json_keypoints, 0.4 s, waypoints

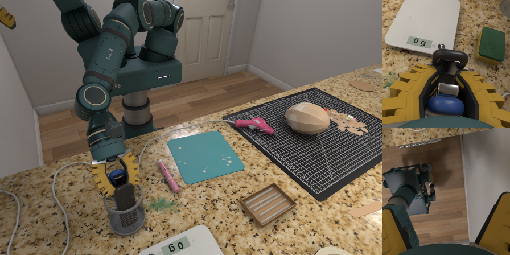R 363 -432 361, 0 0 -100, 0 -100 0, 87. L 724 -260 123, 79 1 -62, 0 -100 0, 19. Camera 1050 -309 520, -67 43 -61, 51 86 5
{"right": {"points": [362.8, -432.4, 480.6, 362.8, -378.9, 360.6, 362.8, -485.9, 360.6]}, "left": {"points": [629.8, -260.8, 197.2, 724.3, -279.8, 123.2, 724.1, -240.5, 123.3]}}

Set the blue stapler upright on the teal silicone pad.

{"left": {"points": [629.7, -260.6, 208.7, 724.3, -270.1, 134.7, 724.2, -249.9, 134.7]}}
